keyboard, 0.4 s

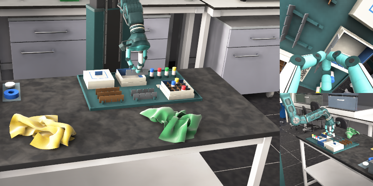R 32 645 1494, 3 100 0, -29 1 96, 0, tips 0 -10 152, 6 4 152, -6 4 152. Base. Camera 1584, 3 45 89, 100 -7 0

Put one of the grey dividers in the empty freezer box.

> a25 f2 w66 k1 j2
